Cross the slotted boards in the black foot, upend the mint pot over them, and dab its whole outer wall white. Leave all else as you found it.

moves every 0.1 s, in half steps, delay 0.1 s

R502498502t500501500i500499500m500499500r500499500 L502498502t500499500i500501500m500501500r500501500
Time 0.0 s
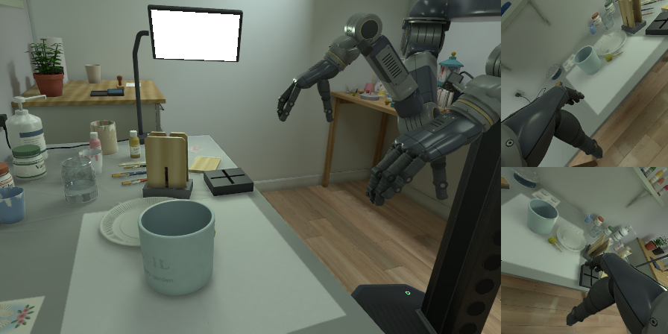C522 R537547453500600500400500493096t515488623i521606624m504606625r487607622l472604602e616551467 L567558373500600500600500507096t515512623i521394624m504394625r487393622l472396602e645563374

R502494502t500509501i500491501m500491500r500491500l500493504 L502494502t500491501i500509501m500509500r500509500l500507504
R502486504t500512501i500487501m500488500r500488500l500491505 L502486502t500488501i500513501m500512500r500512500l500509505
R502482504t500515501i500487501m500488500r500488500l501491504 L502480502t500485501i500513501m500512500r500512500l501509504
R502482502t500513500i500488500m500488500r500488500l501490504 L502482502t500487500i500512500m500512500r500512500l501510504
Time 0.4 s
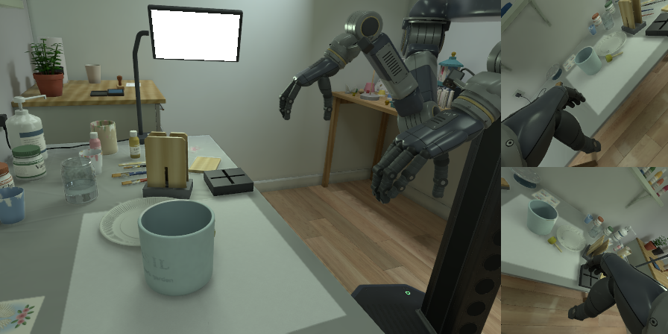C522 R537545453500600500400500493077t515501624i521592626m504594625r488594622l472595607e615549466 L567556372500600500600500507078t515499624i521408626m504406625r488405622l472405607e645561372

R500488502t500512500i500489500m500488500r500488500l500492502 L501488504t500488500i500511500m500512500r500512500l500508502
R500494502t500513500i500490500m500488500r500488500l500486501 Lt500487500i500510500m500512500r500512500l500513501
R502498502t500512500i500489500m500488500r500488500l500488500 Lt500488500i500511500m500512500r500512500l500512500
Rt500510500i500488500m500488500r500488500l500489500 L502498502t500490500i500512500m500512500r500512500l500511500
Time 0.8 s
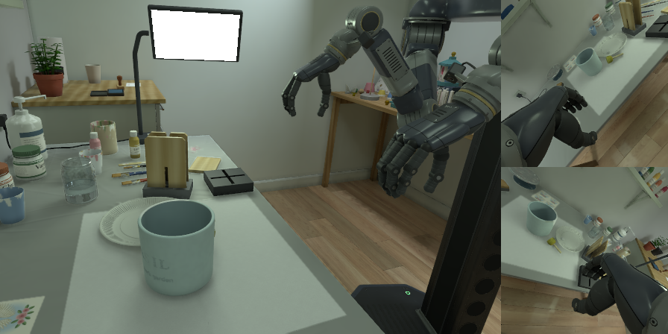C522 R537544453500600500400500493046t515517625i521578626m504579625r488579622l473579609e614548465 L567555373500600500600500507047t515483625i521422626m504421625r488421622l473420609e644561371

Rt500509500i500487500m500488500r500488500l500488500 Lt500492500i500506500m500505500r500505500l500505500
Rt500509500i500494500m500490500r500495500l500493500 Lt500498500i500505500m500505500r500505500l500505500
Rt500503500i500495500m500495500r500495500l500495500 L502498502t500501500i500502500m500501500
R502498504t500504500m500497500r500496500l500497500 L504498503t500496499i500505499m500503499
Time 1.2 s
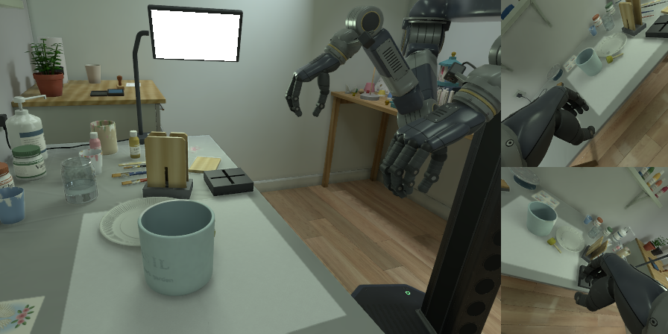C522 R537544453500600500400500493025t515527625i521567626m504566625r488568622l472569609e614549465 L567555373500600500600500507033t515478625i521430626m504429625r488429622l472427609e644561371

R504498503t500503499i500496499 Lt500499500i500501500m500501500
Rt501509498i500494498m500497499 Lt500495499i500502499m500502500
Rt500501500i500500499m500499500 Lt500500501i500498500m500501500
Ri500502501
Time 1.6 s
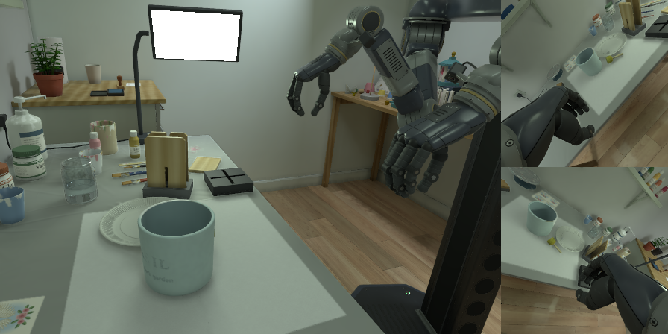C522 R537543453500600500400500493015t516532623i521561624m504563625r488565622l472567609e614549465 L567554373500600500600500507028t515474624i521432625m504431625r488430622l472428609e644561371

Ri500503501m500501500 Lt500501500 B501500501
B508498507
B519494517
L496498502 B531491528
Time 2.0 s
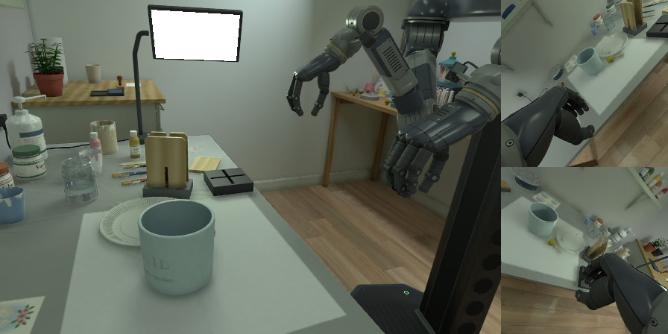C522 R535543451500600500400500490020t515529624i521564625m504564625r488565622l472567609e611549465 L567554371500600500600500509029t515475624i521431625m504431625r488430622l472428609e643561372

R491504505 B542489537
B550487543
B553486547
B553486547
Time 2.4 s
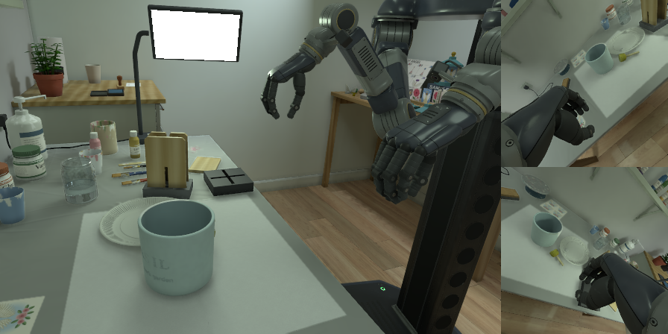C522 R516544440500600500402500478020t515529624i521564625m504564625r488565622l472567609e591549463 L558554365500600500598500522030t515475624i521431625m504431625r488430622l472428609e634560374

B550487545
L506498501 B545488540
B536491532
B524493522
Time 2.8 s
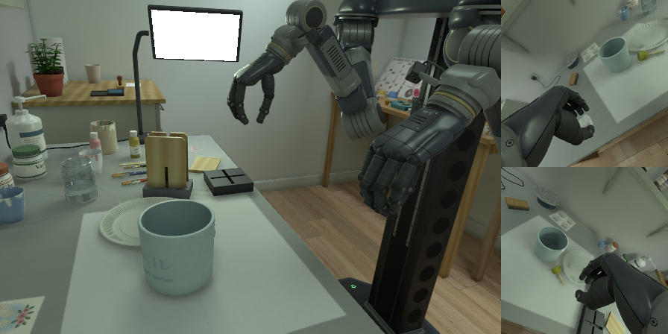C522 R502544428500600500406500467020t515529624i521564625m504564625r488565622l472567609e576549460 L552554358500600500595500533030t515475624i521431625m504431625r488430622l472428609e627561376

B511497511
hold
hold
hold
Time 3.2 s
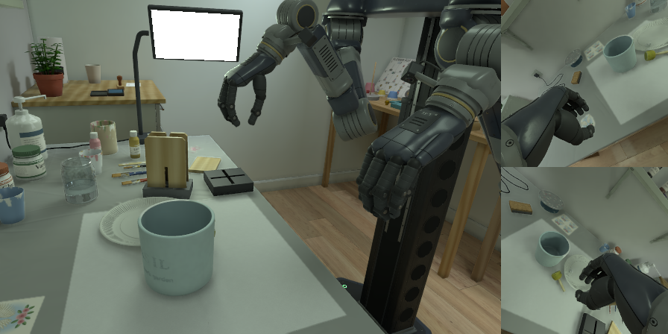C522 R500543424500600500407500464020t515529624i521564625m504564625r488565622l472567609e570549458 L552554356500600500594500535030t515475624i521431625m504431625r488430622l472428609e625561376

hold
hold
hold
hold
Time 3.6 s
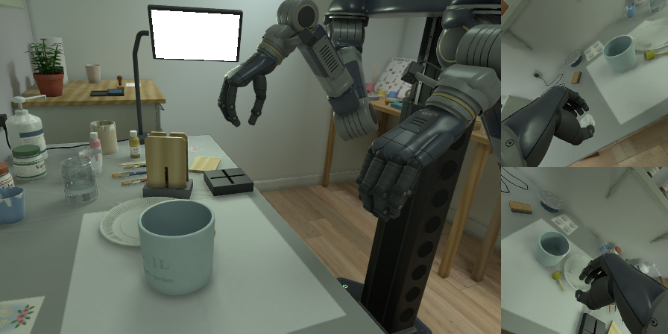C522 R499544424500600500406500465020t515529624i521564625m504564625r488565622l472567609e569549458 L551554356500600500594500535030t515475624i521431625m504431625r488430622l472428609e625561376

hold
R487496496490500513500
R468494486477498527500
R455492478470498536500
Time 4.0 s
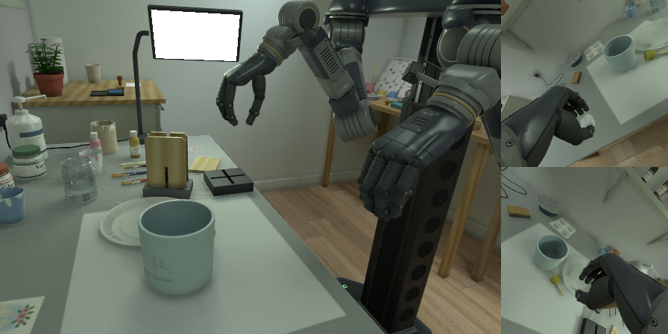C522 R495543422491599493407488464020t515529624i521564625m504564625r488565622l472567609e570552461 L551554356500600500594500535030t515475624i521431625m504431625r488430622l472428609e625561376

R448490474469498540500
R442488471469496544500
R435488468472496548500
R429488465476494549500
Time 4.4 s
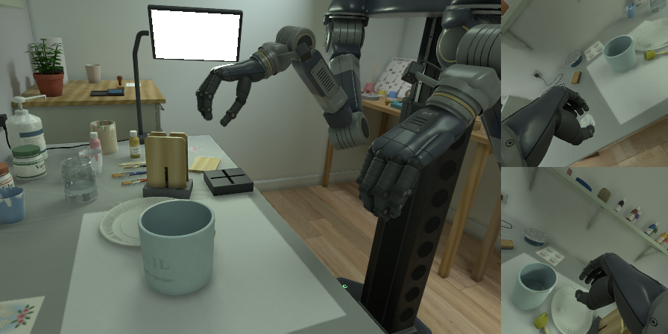C522 R481540415461587471418453469020t515529624i521564625m504564625r488565622l472567609e569561471 L551554356500600500594500535030t515475624i521431625m504431625r488430622l472428609e625561376

R421490464480494549500
R409490465486494548500e472508514
R399490469492492547500e458498503
R389492484500490544500
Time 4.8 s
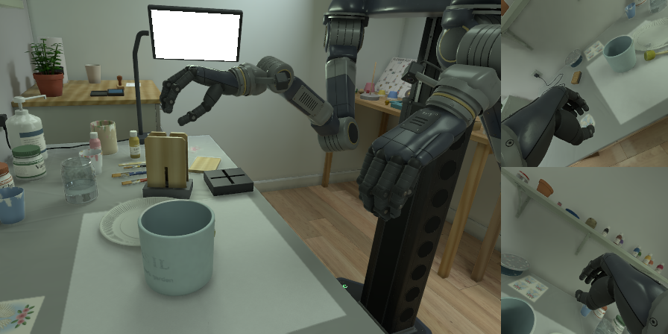C522 R461537406436565460441424471020t515529624i521564625m504564625r488565622l472567609e562564475 L551554356500600500594500535030t515475624i521431625m504431625r488430622l472428609e625561376

R388496505507488539500
R403502533512488531500
R426508554515490522500 L501498504
R450514565518488516500
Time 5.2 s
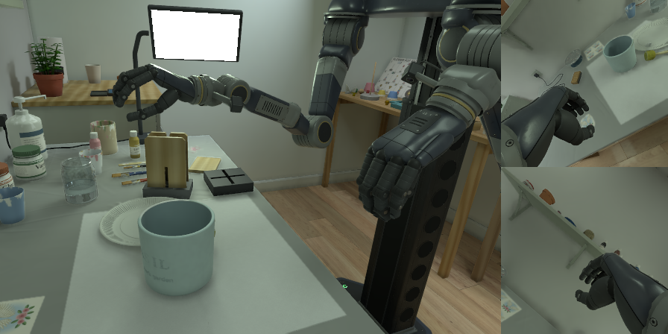C522 R440537411425552459463416460020t515529624i521564625m504564625r488565622l472567609e544565486 L551554356500600500594500535030t515475624i521431625m504431625r488430622l472428609e625561376

R469516569520488512500
R481518571521486509500
R487518572523484505500
R492520576526482501500
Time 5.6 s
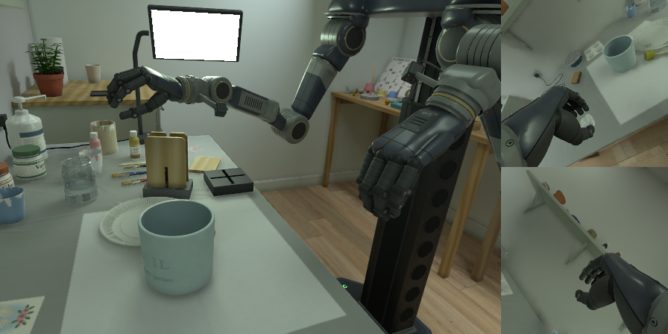C522 R434541426426554460474422444020t515529624i521564625m504564625r488565622l472567609e532565508 L551554356500600500594500535030t515475624i521431625m504431625r488430622l472428609e625561376

R496520579530480498500
R501522585536474495500
R504522590539470493500
R505520588541468489500
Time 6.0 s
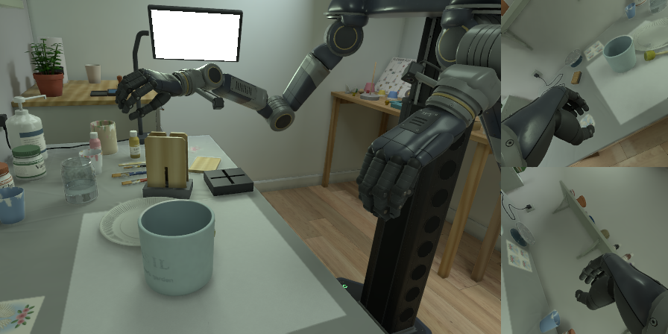C522 R434547443434565463484440422020t515529624i521564625m504564625r488565622l472567609e525560529 L551554356500600500594500535030t515475624i521431625m504431625r488430622l472428609e625561376

R509520582540468485500
R510518577540466483500e458444550
R509516571540466481500e455436540
R509516567538466479500
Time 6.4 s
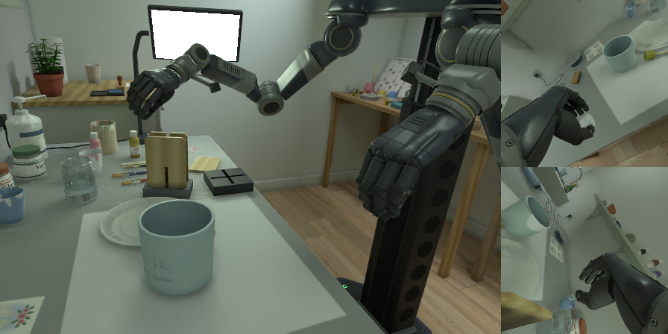C522 R437552461451582471501467406020t515529624i521564625m504564625r488565622l472567609e516549540 L551554356500600500594500535030t515475624i521431625m504431625r488430622l472428609e625561376

R510518561537466477500
R511518557537468475500
R511518551533470476500
R509524537525474479500
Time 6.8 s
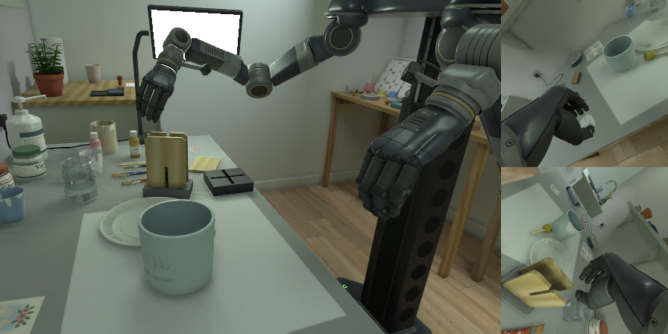C522 R439556472469594484518489402020t515529624i521564625m504564625r488565622l472567609e509538542 L551554356500600500594500535030t515475624i521431625m504431625r488430622l472428609e625561376

R507528521518482486500
R503520510509492493500
R502506504
hold
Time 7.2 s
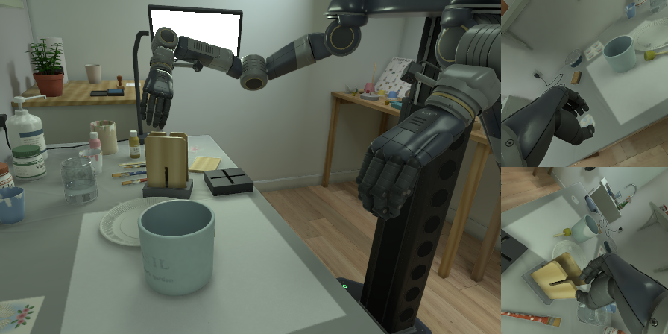C522 R440561477480598491529497404020t515529624i521564625m504564625r488565622l472567609e505532539 L551554356500600500594500535030t515475624i521431625m504431625r488430622l472428609e625561376

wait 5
R502498500
hold
hold
R502500500
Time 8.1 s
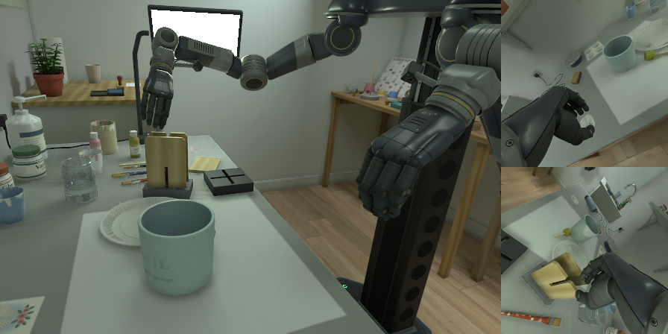C522 R440561477480598491529497404020t515529624i521564625m504564625r488565622l472567609e505532539 L551554356500600500594500535030t515475624i521431625m504431625r488430622l472428609e625561376

hold
R502506502
R505518505502500498500
R505532505
R504538503
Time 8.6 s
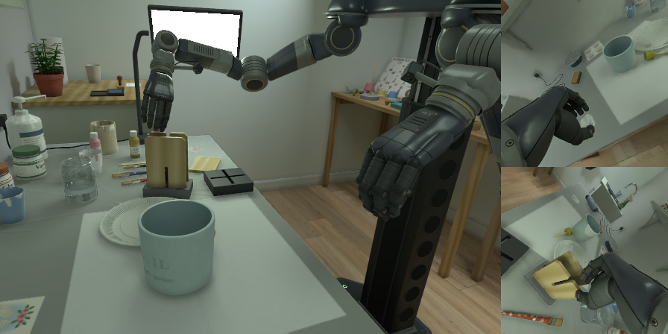C522 R441565477481598492529498404020t515529624i521564625m504564625r488565622l472567609e506533538 L551554356500600500594500535030t515475624i521431625m504431625r488430622l472428609e625561376

R502538502
R502534502
R502522502
hold
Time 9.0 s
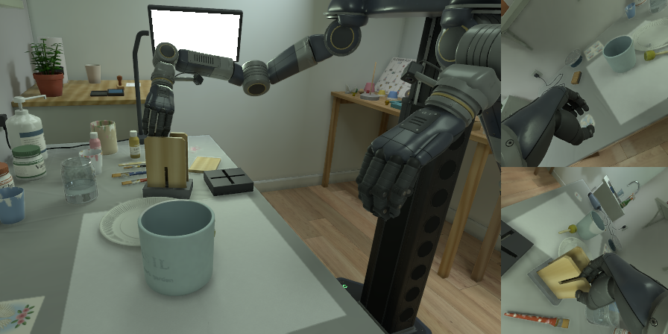C522 R441573477481598492528498404020t515529624i521564625m504564625r488565622l472567609e507537538 L551554356500600500594500535030t515475624i521431625m504431625r488430622l472428609e625561376

R502500500
hold
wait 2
R502498502t500505500i500495500m500495500r500495500l500495500
hold
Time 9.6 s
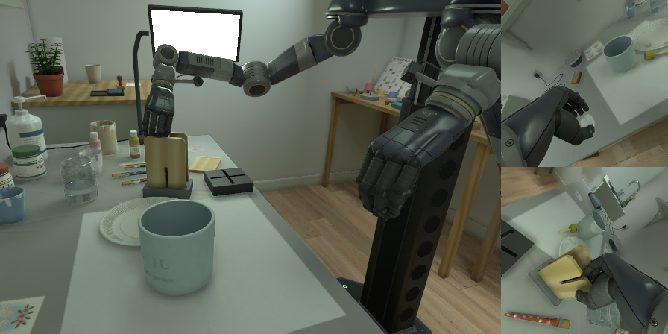C522 R441573477481598492528498404018t515530624i521563625m504563625r488564622l472565609e507537538 L551554356500600500594500535030t515475624i521431625m504431625r488430622l472428609e625561376

Rt500505500i500495500m500495500r500494500l500495500
Rt500504500i500495500m500495500r500494500l500495500
Rt500504500i500495500m500495500r500494500l500495500
Rt500501500i500499500m500495500r500494500l500494500
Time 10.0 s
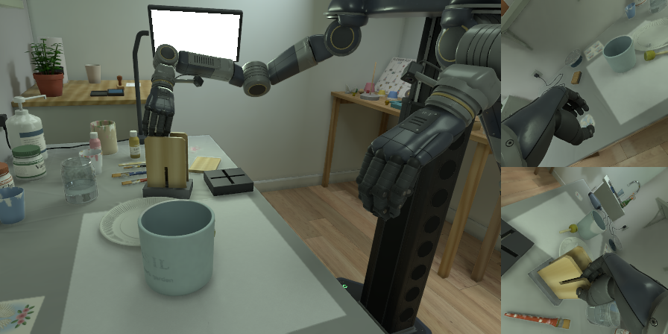C522 R441573477481598492528498404007t515535625i521558626m504557625r487556622l472559609e507537538 L551554356500600500594500535030t515475624i521431625m504431625r488430622l472428609e625561376

Rt500499500m500495500r500495500l500495500
Rt500506498i500495498m500499499l501495500
Rt502520493i499489496m500498498
Rt503530487i499484494m500495497
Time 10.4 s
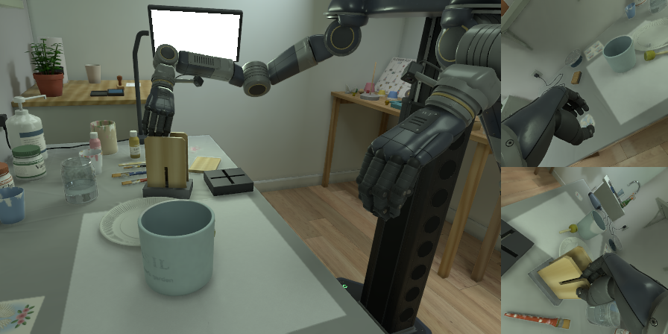C522 R441573477481598492528498404004t515537624i521557625m504554625r487551622l473552609e507537538 L551554356500600500594500535030t515475624i521431625m504431625r488430622l472428609e625561376

Rt503532485i499481492m501492496
Rt503530486r501494497
hold
hold
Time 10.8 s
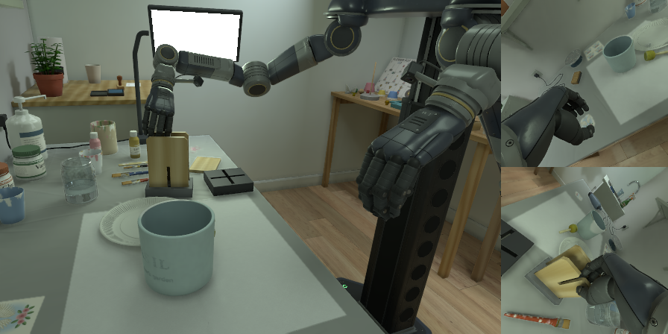C522 R441573477481598492528498404002t517537624i526555625m505554625r487551622l473551609e507537538 L551554356500600500594500535030t515475624i521431625m504431625r488430622l472428609e625561376

R502484502t501531485e495488507
R504454501
R527442507500494498500
R564456512499486496500
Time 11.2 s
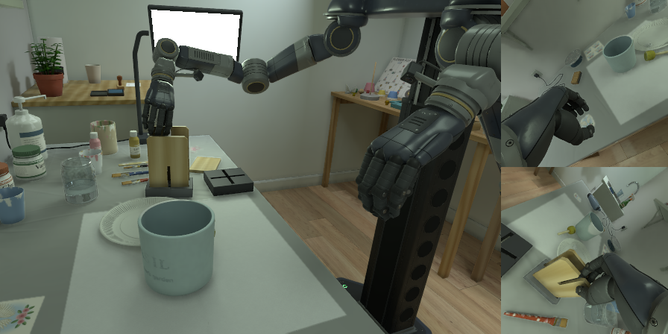C522 R443565478481598492530498405002t517537624i526555625m505553625r487551622l473551609e506534540 L551554356500600500594500535030t515475624i521431625m504431625r488430622l472428609e625561376

R595478518499480494500
R610488522501476494500e541532539
R614494525501476496500i493482491e545534538
R616500525502474498500e549538534
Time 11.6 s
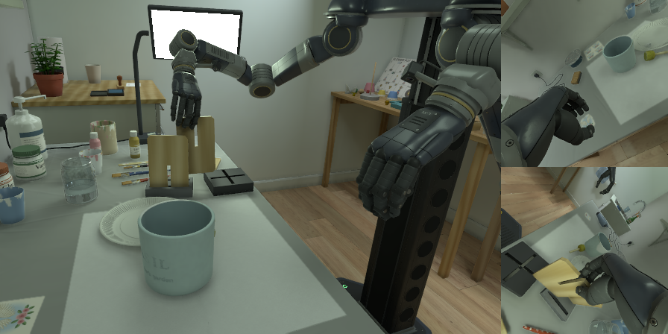C522 R465562482486598490545497411002t517537625i527554625m505553625r487551622l473551609e515541549 L551554356500600500594500535030t515475624i521431625m504431625r488430622l472428609e625561376

R604506521500476498500e546536526
R581514518500480498500
R550516512502486500500
R523508505t502533484i491483492m500494497r501492496
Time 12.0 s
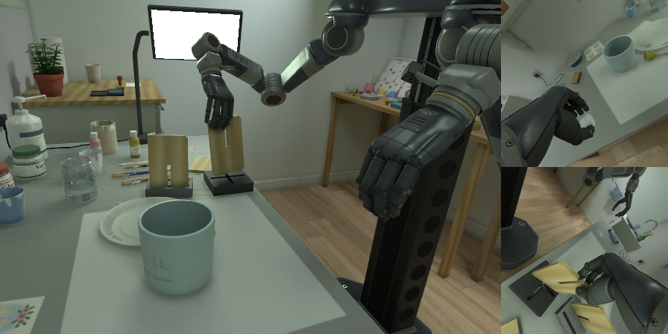C522 R482564486487598488558498418002t517536625i528553624m505553624r487552622l473551609e524548553 L551554356500600500594500535030t515475624i521431625m504431625r488430622l472428609e625561376

hold
R500500500500500498500
hold
hold
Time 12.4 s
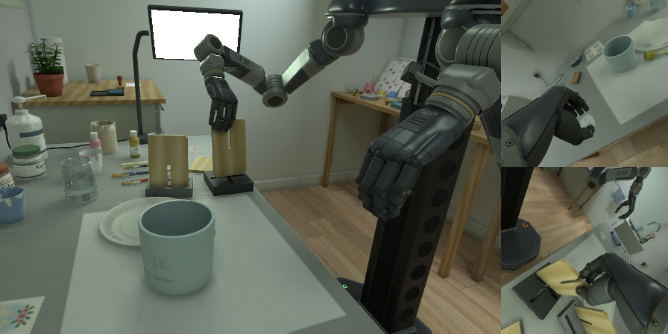C522 R483565486488599488558498419002t517536624i525554625m505553624r487550621l473551609e524548553 L551554356500600500594500535030t515475624i521431625m504431625r488430622l472428609e625561376

hold
hold
R504498499502506502500
R504498498505510505500
R504500498507512505500
